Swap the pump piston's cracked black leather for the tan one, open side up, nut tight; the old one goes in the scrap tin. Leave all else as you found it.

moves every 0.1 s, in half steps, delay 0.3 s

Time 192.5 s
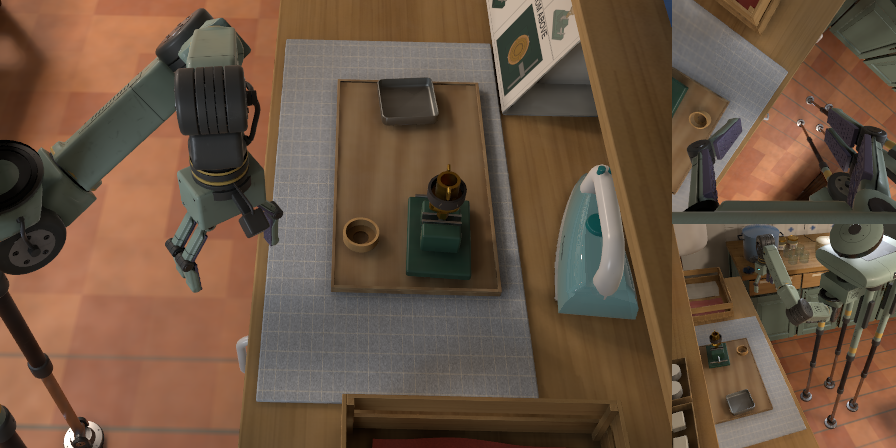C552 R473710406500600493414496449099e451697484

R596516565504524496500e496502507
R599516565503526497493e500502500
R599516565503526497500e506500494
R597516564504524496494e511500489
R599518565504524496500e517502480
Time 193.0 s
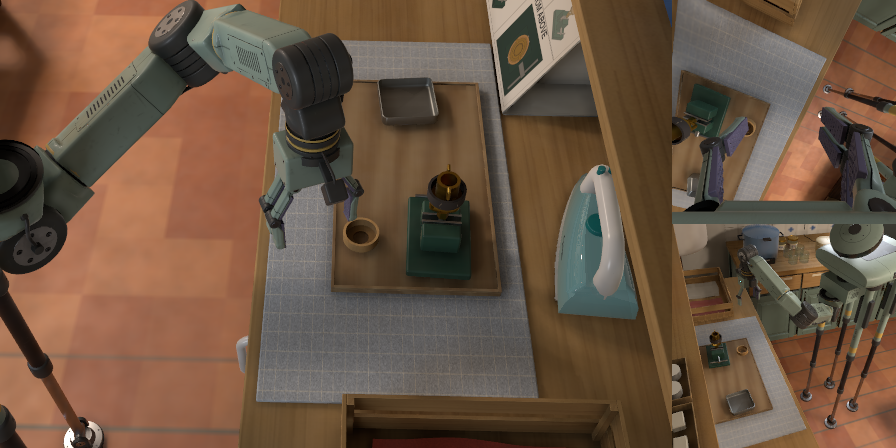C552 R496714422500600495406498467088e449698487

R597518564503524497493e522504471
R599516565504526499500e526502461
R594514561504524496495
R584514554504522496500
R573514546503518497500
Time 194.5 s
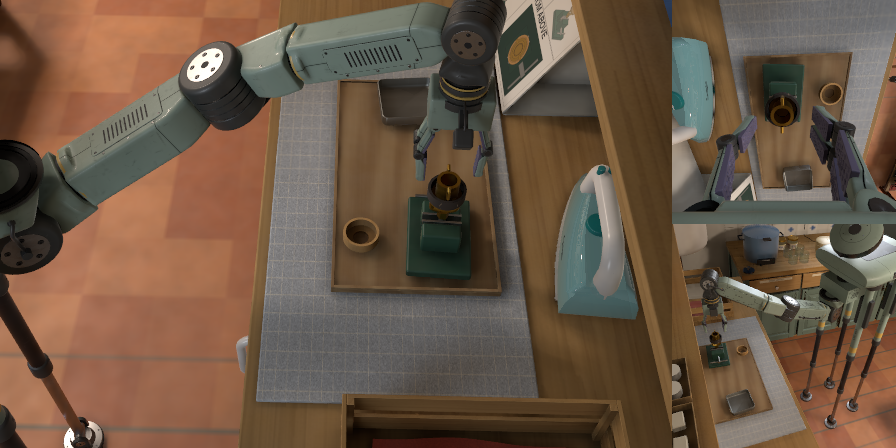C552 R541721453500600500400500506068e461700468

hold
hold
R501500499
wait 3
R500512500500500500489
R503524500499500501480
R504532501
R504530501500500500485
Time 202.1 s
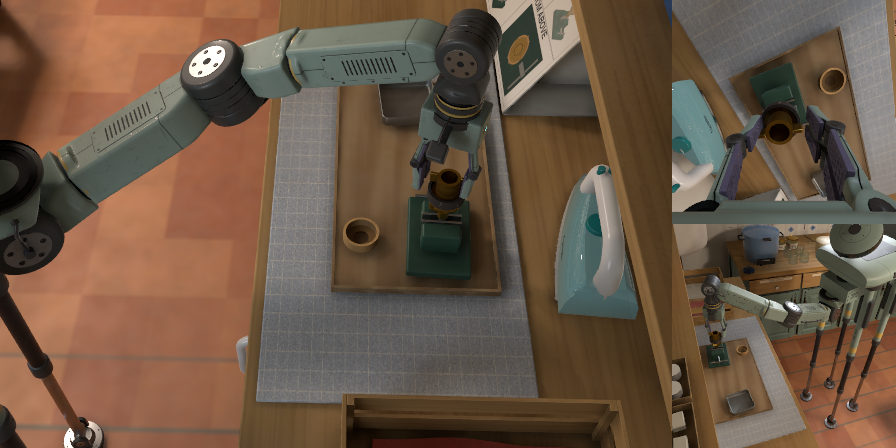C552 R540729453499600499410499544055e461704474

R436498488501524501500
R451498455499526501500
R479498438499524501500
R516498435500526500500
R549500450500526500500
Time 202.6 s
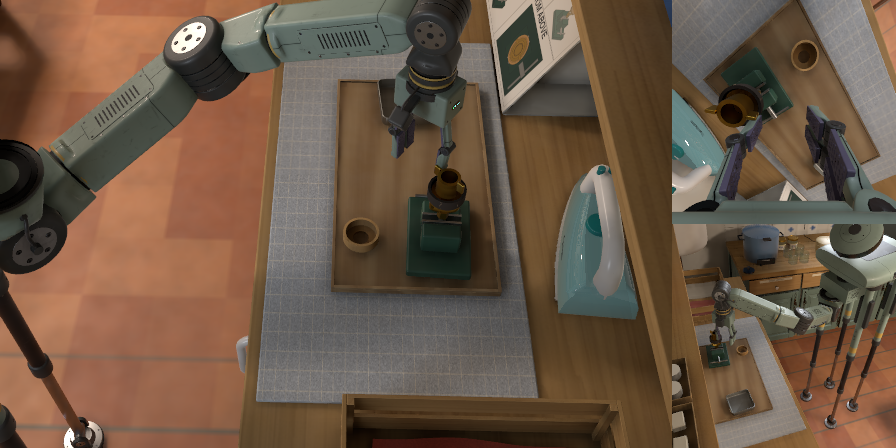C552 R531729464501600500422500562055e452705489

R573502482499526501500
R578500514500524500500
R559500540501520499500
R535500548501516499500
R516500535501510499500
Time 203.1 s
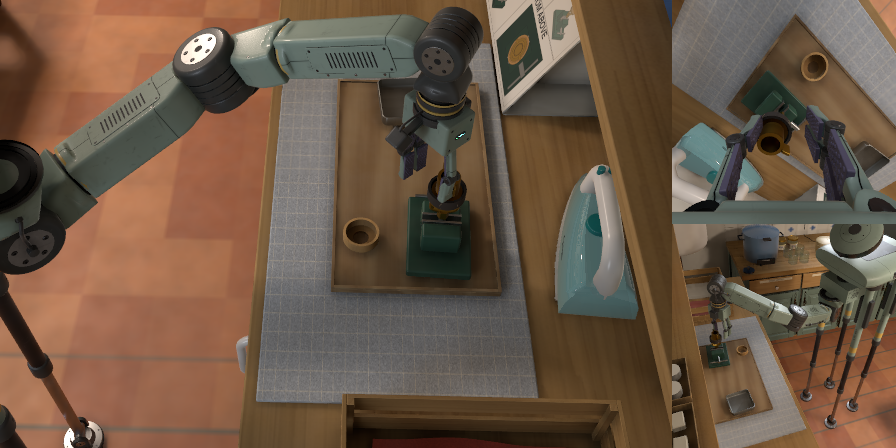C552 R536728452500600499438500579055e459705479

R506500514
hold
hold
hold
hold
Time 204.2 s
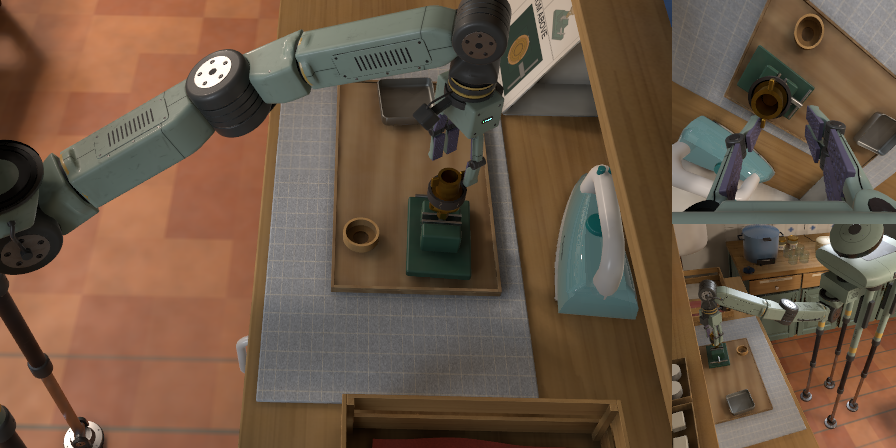C552 R545728460500600500449500586055e463704469

R485500463
R480500466
R484500479
hold
hold
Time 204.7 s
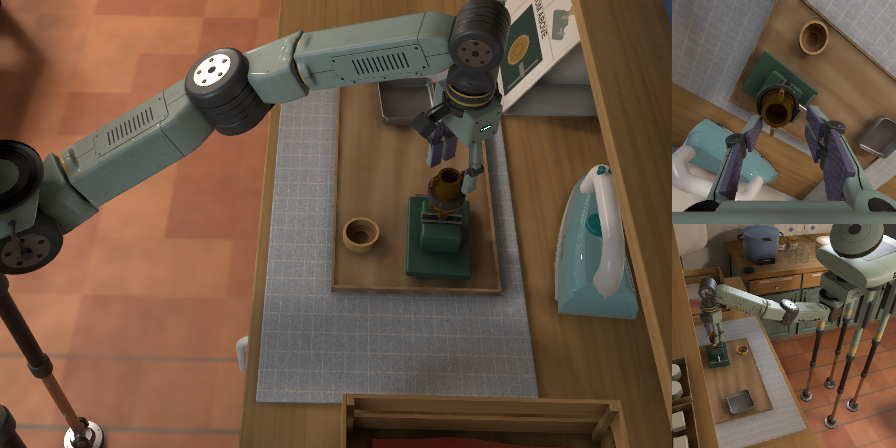C552 R543728456500600500448500586055e462704470

R500500500499500501470
hold
hold
hold
hold
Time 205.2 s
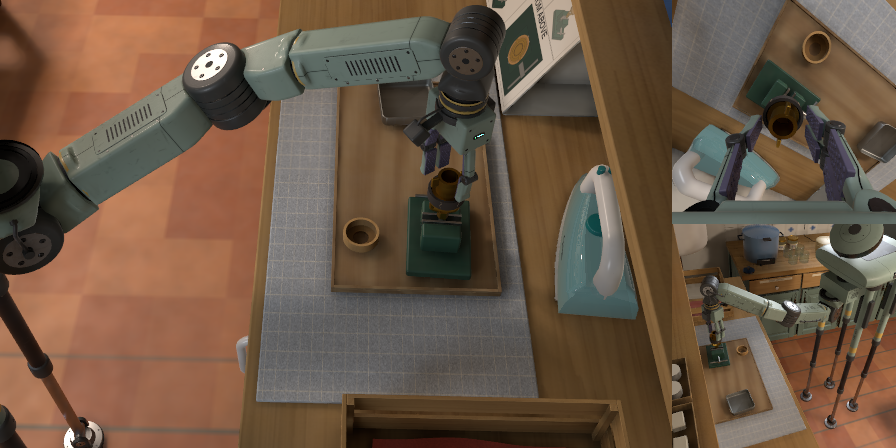C552 R541728453500600500448500586055e461704472

hold
hold
hold
hold
R499500501500500500490
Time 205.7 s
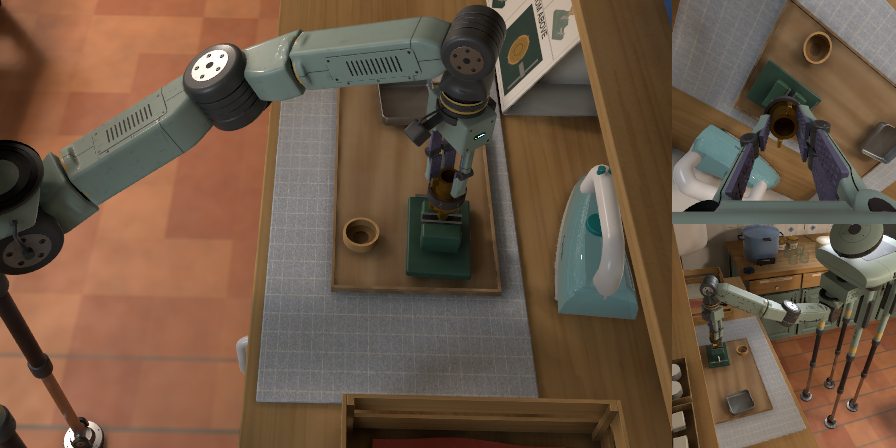C552 R542728453500600499449500586032e462704472

R499500501500494500500
R500500503500458500500
R500500503500416500500
R500500503500392500500
R500500503500386500500
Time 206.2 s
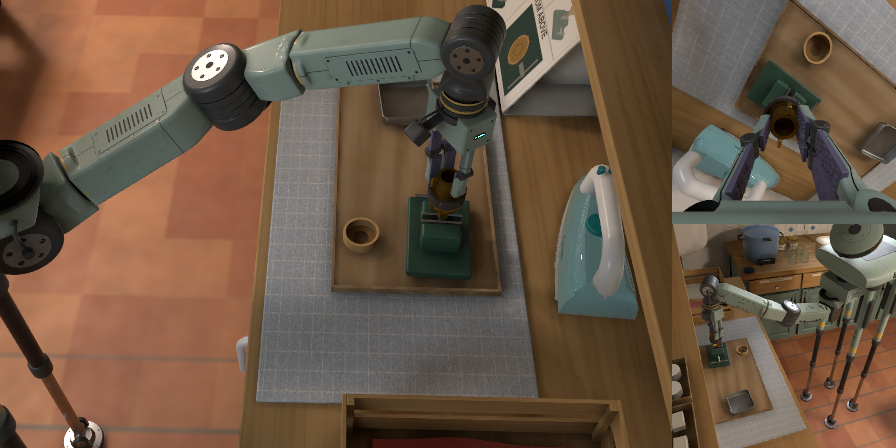C552 R542728453500600499445500584032e462704472

R499500501501382501500
R499500501501384501500
R499500501500390500500
R499500501500400500500
R500496503500434500500
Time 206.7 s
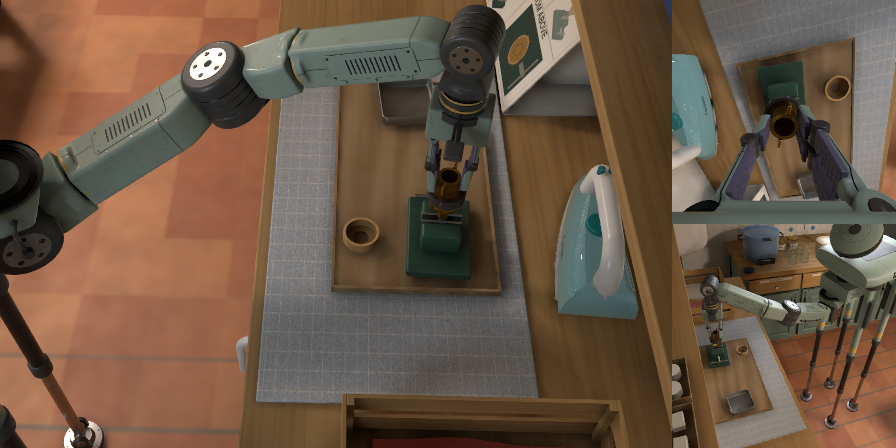C552 R542728453500600500401500511032e461703472

R501494501500474503500
R500494500
R499496501500500500500
hold
R500498500
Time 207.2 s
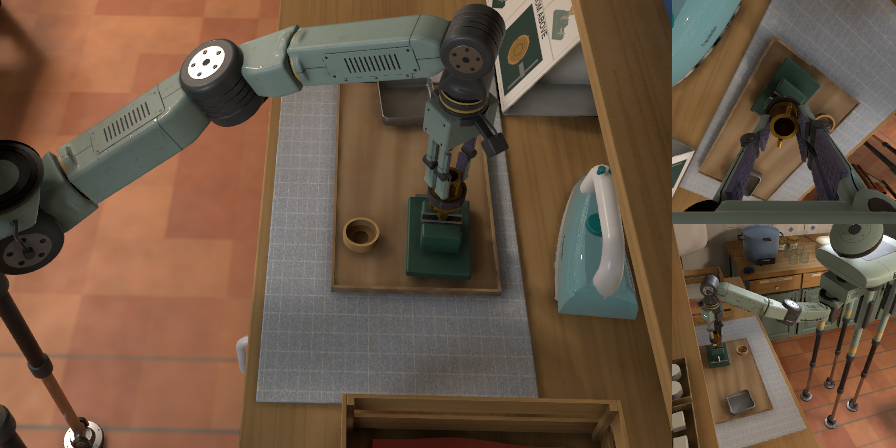C552 R542728453499600499416499446032e461702471

R500496497
R499484499
R496468504500498500500
R489448514501490499500
R481442526501480499500e482462493
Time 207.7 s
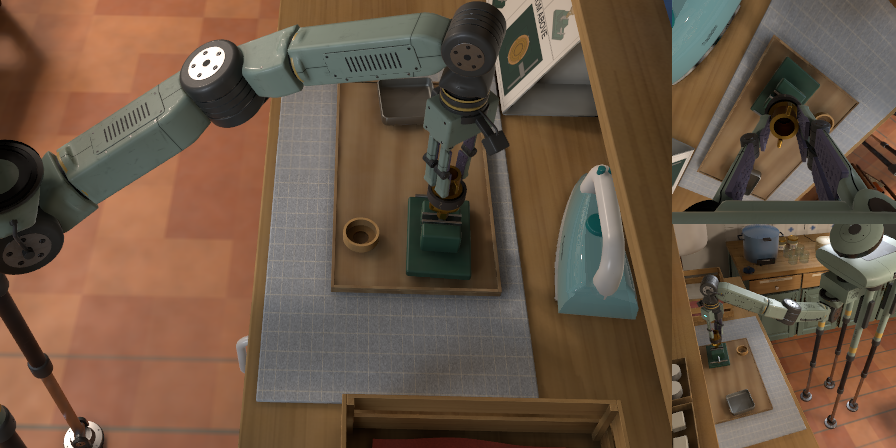C552 R542727453500600499416499446032e461702471

R467482546500468500500e463476547
R453532563500456500500
R447570572499452501500
R450580566499456501500
R457586556499460501500
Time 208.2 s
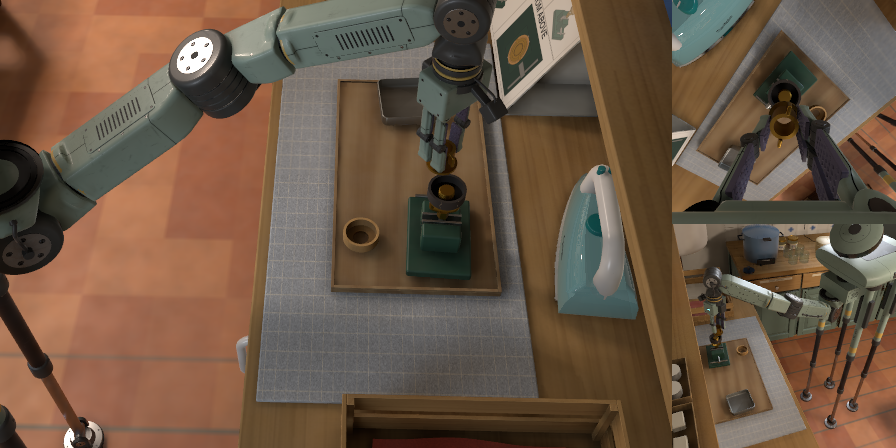C552 R536719460501600500427501431032e454696479

R460590550499464501500
R467592543499470501500
R474590533499476501500
R482578521500484500500
R489562514500490500500
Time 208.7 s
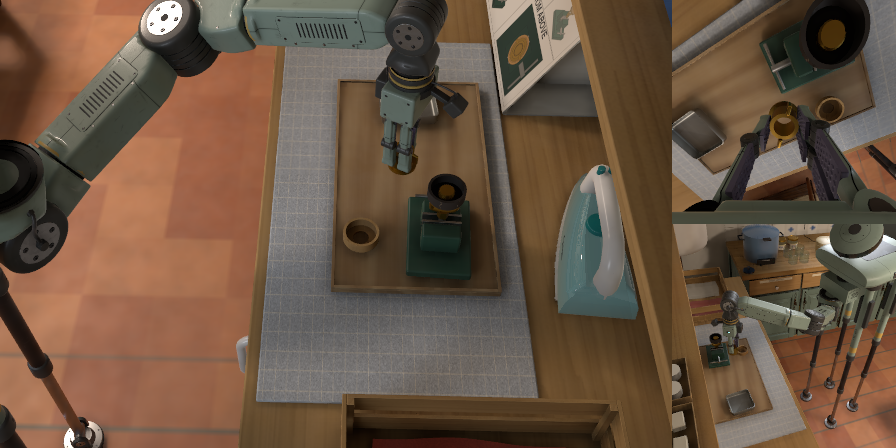C552 R525739474500600500455500411032e442703498

R496540507
R499526501
R500514500
R499506501500500500510
R499500501
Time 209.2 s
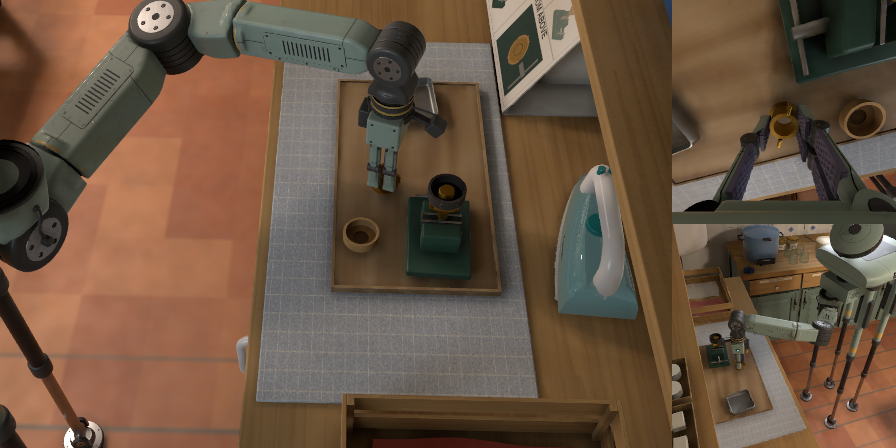C552 R521758480500600500467500406032e436711507

hold
hold
hold
hold
R500482500500500500509
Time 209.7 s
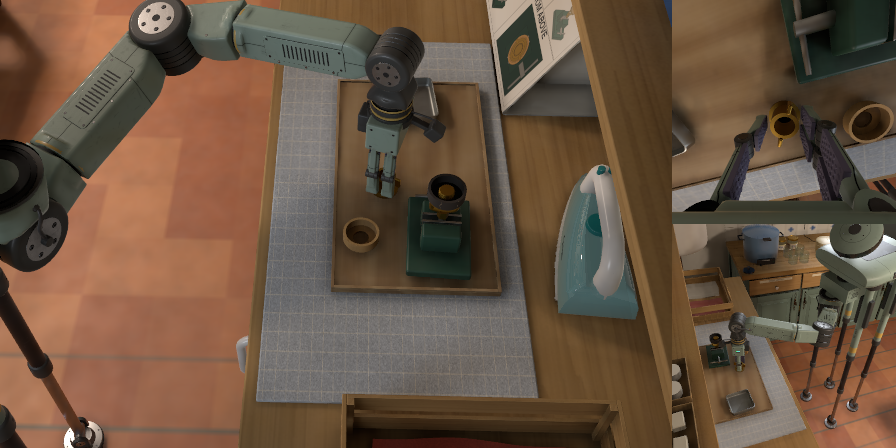C552 R521759480500600500467500406042e436711508

R501462499499498499520
R503438491500496492500
R508422483501494484526
R514410472502488472500
R521412461502482460513e475478506
R523426453501480453500e479510519
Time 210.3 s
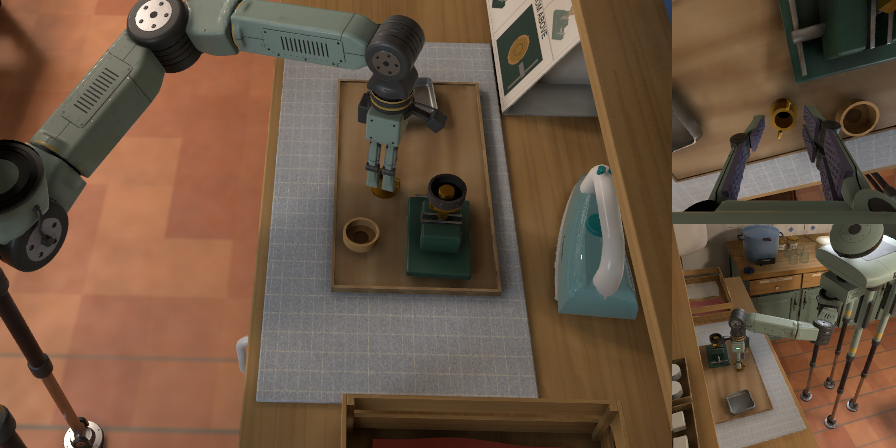C552 R521752479502600499469500405052e435708507

R526446450498480448500e481526526
R527460449495480445500e474518524
R526468450494480446500e472508520
R525472449491480446500e476506516
R525474449491482446500e483510514
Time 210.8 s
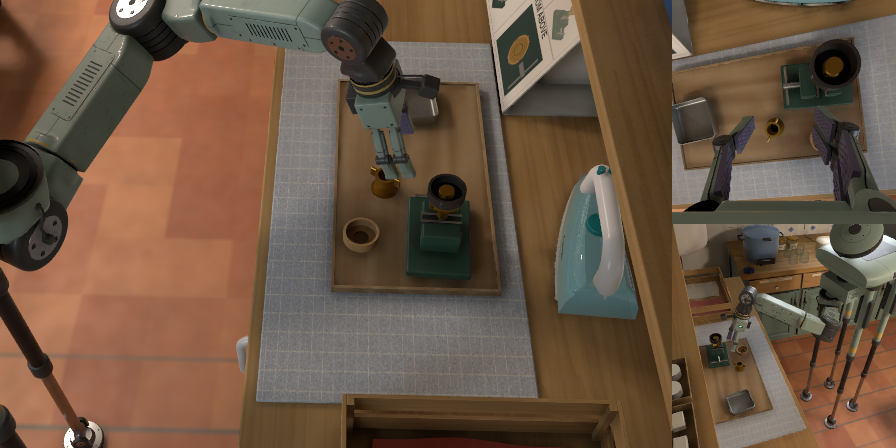C552 R527732469537593504485510402074e430705509

R522482454491486452500
R518490462491490461500
R511504474494494472500
R507512484495498482500
R503512494
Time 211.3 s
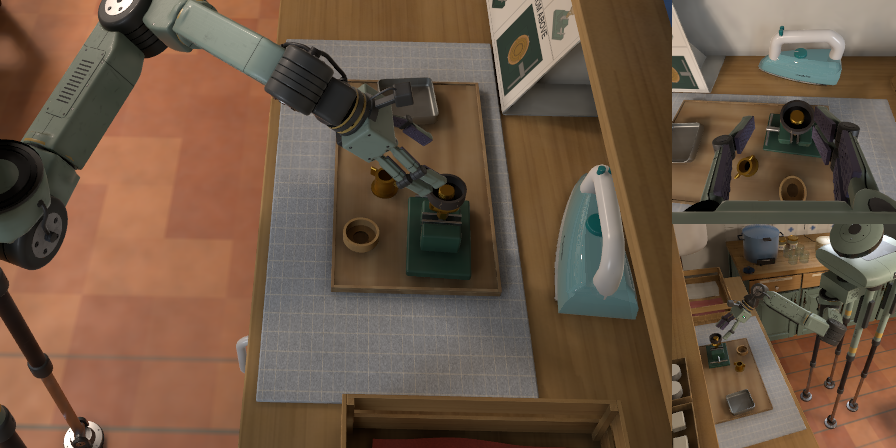C552 R533724456575566508506505400074e425707513

hold
hold
hold
hold
R508510500500500500496
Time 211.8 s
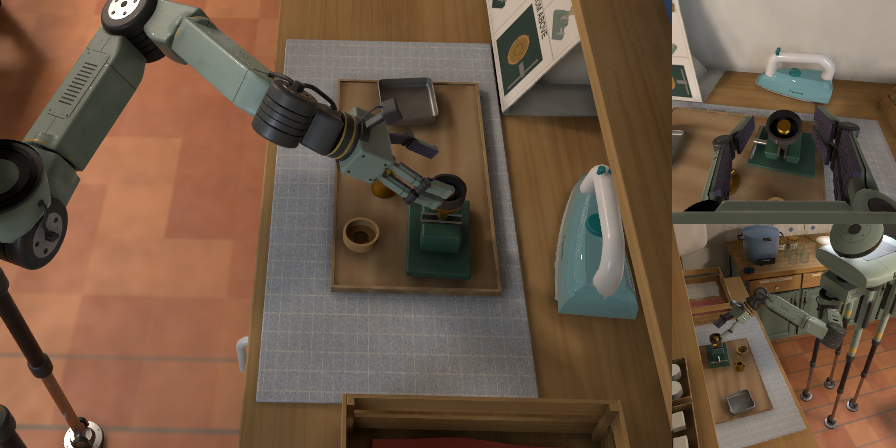C552 R535726452583555508509500400074e425710514

R516520501500500500492
R520526503
R520526503
R516522501
R511518500
R506510500
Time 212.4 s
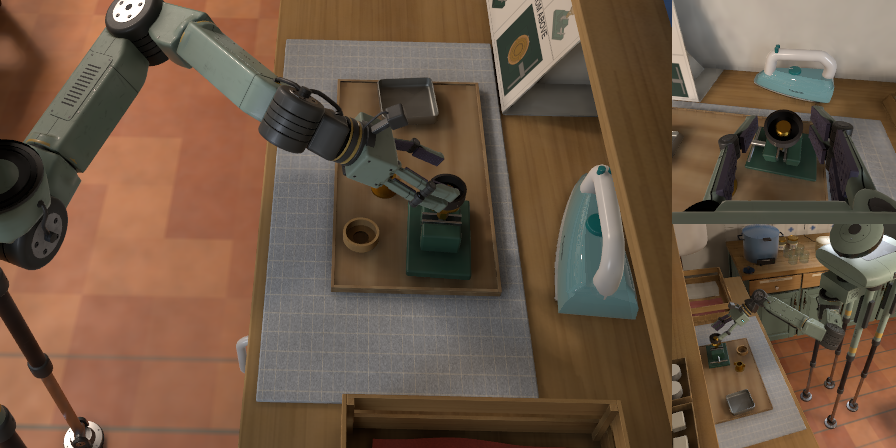C552 R537729452583555508509500400066e427712514

hold
hold
R500500500500500500485
hold
hold
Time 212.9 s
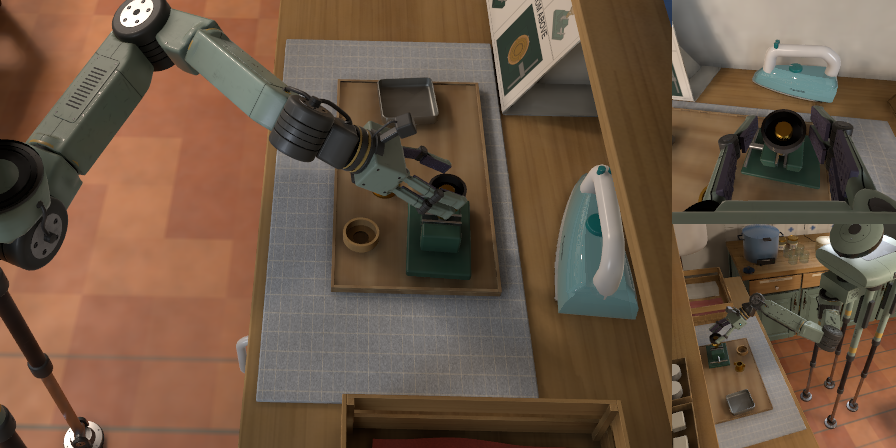C552 R540733452583555508509500400066e428714514

hold
hold
hold
R500500500500500500493
R500500500500500500504
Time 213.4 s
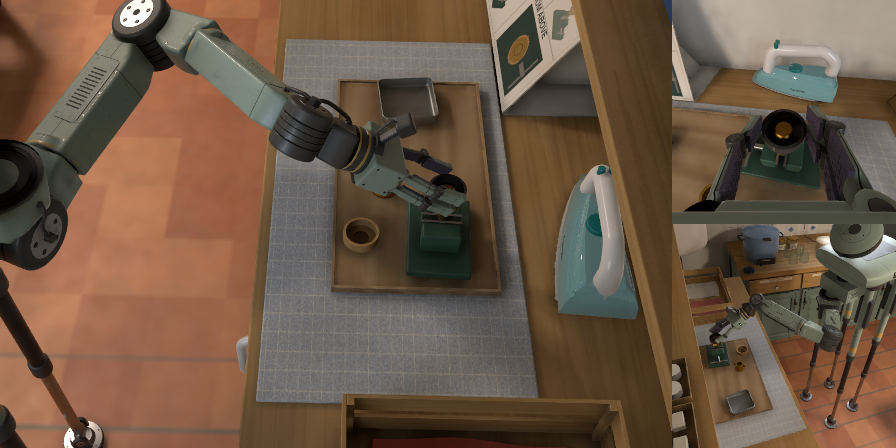C552 R540733452583555508509500400055e429714513

hold
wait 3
R499482501
R499464504
R497444520
R495438543
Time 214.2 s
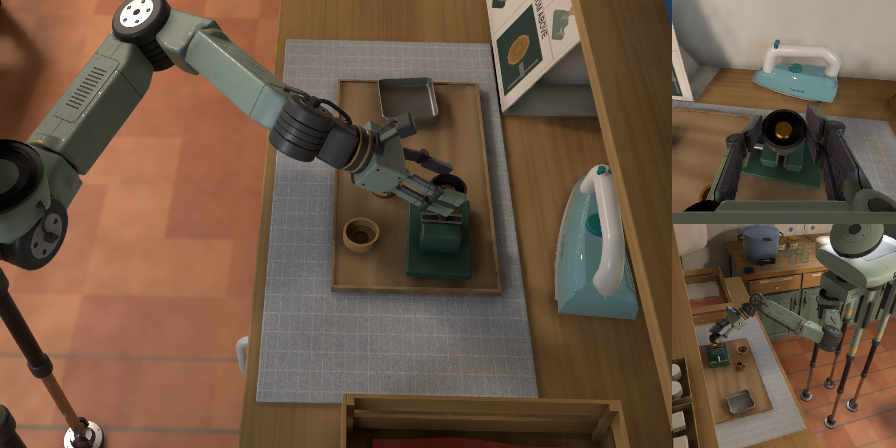C552 R540733452583555508509500400055e429714513

R493456576
R489486603
R488516616
R486532618
R486544615500502500500
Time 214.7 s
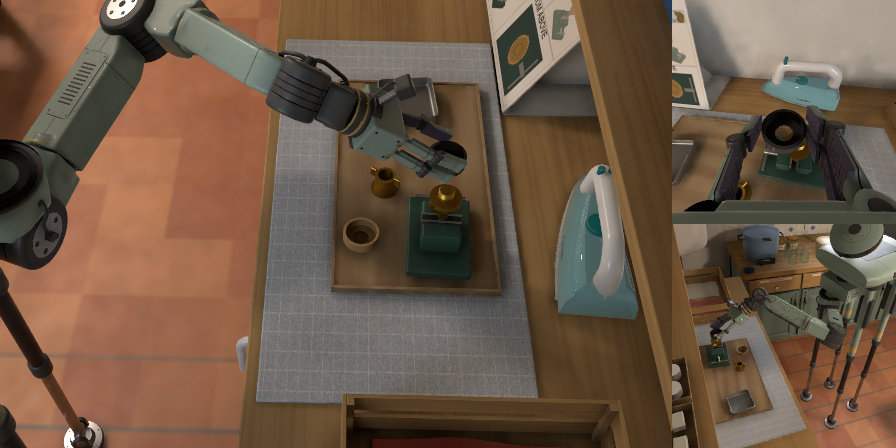C552 R539721464583555508509500400055e420713517

R486548612
R488550611e447546521
R488552611e448542516
R488552611
R486550609
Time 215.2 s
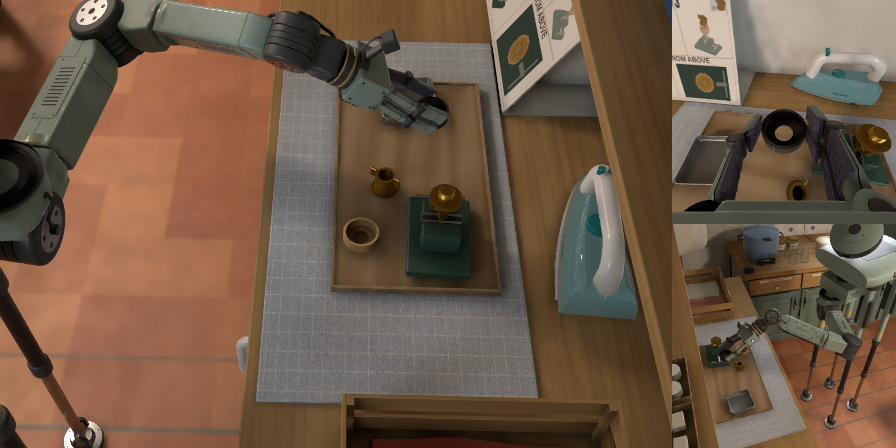C552 R535729491583555506508500400055e407724524

R489542595
R490536582
R492528560
R495518540
R497508520
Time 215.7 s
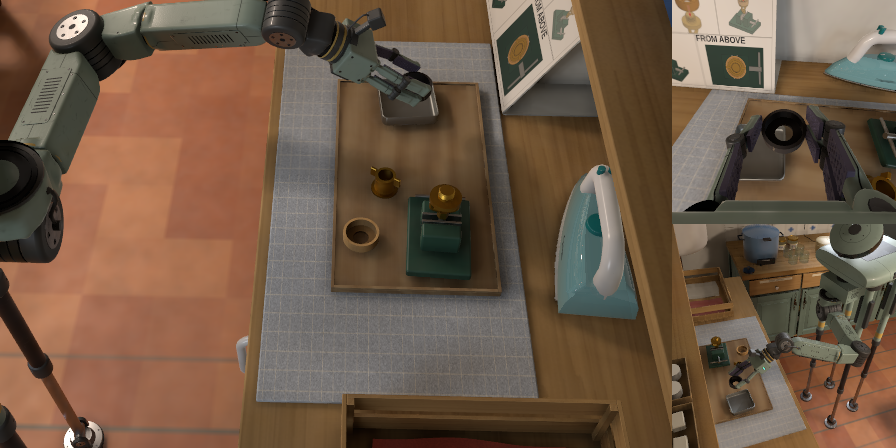C552 R532743521583555506508499400055e395737528

hold
R500500500
R500500500500502500500
hold
hold
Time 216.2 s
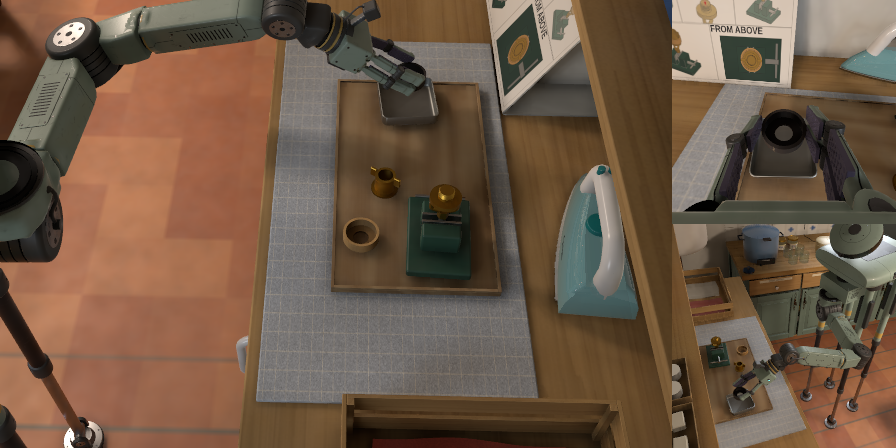C552 R531746528583555507508500400055e394739528

hold
R500514500
R500528500
R501538499
R501542499
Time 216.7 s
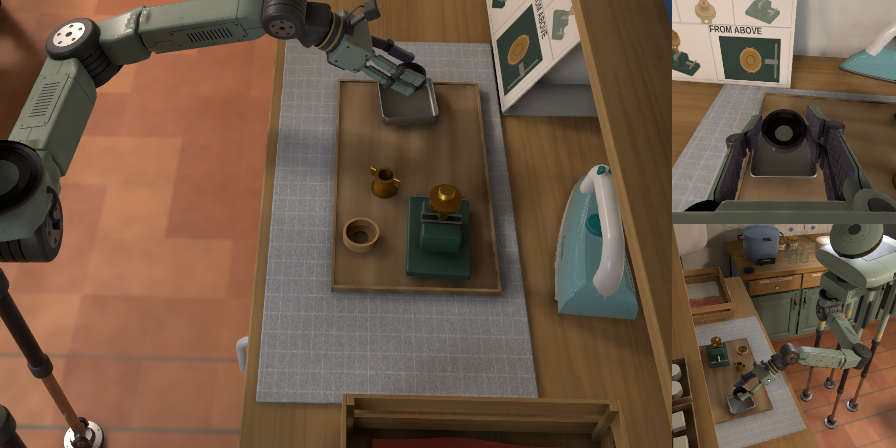C552 R531746528584555506507500400055e394739528

R500540500
R500534500
R500526500
R500522500
hold
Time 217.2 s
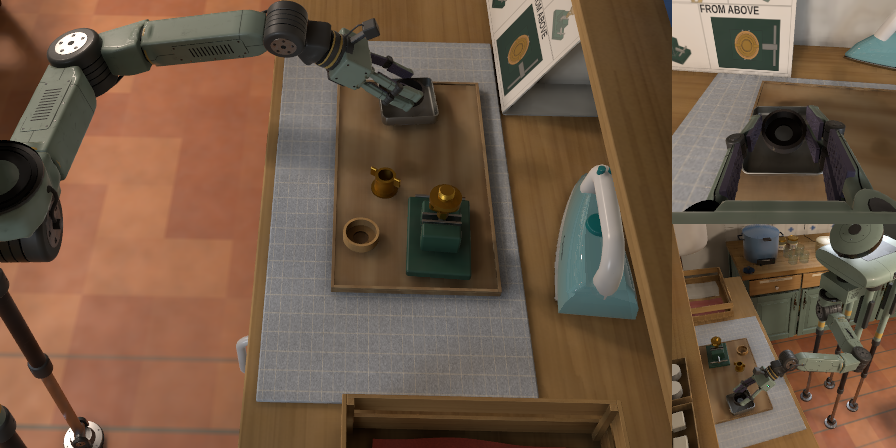C552 R531756528584555506507500400055e393744528

R500504500500500500510
R500500500500500500505
hold
hold
hold
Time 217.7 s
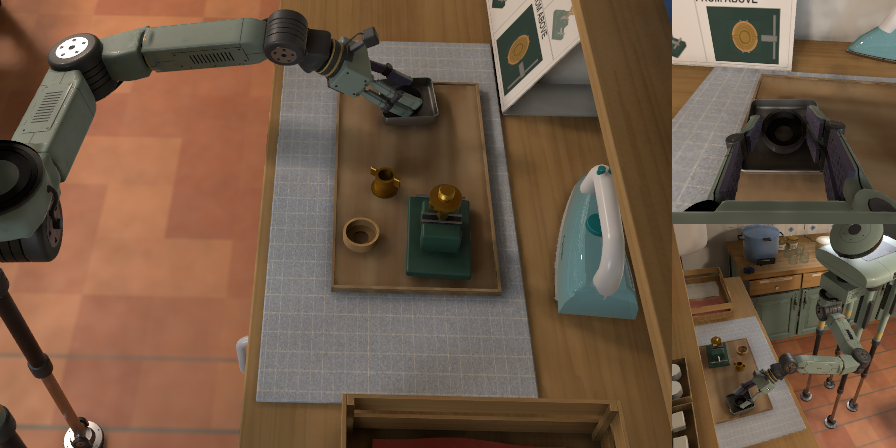C552 R531760528584555506507500400057e392747528

hold
R500482500
R499462496500500500510
R491446478
R484442454501500501513
R473454424
R464476399500498503503
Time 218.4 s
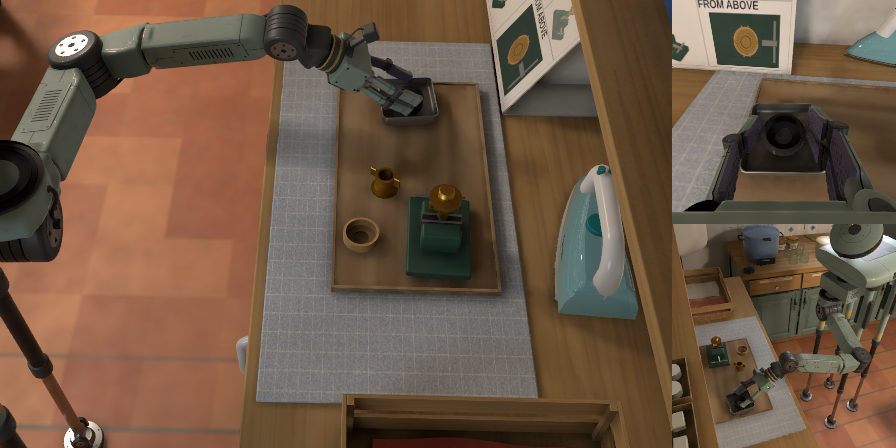C552 R531756528584555506507500400060e392745528

R459494387
R459500387500498503500
R460506386500498503500
R460508383
R459508385500498503500
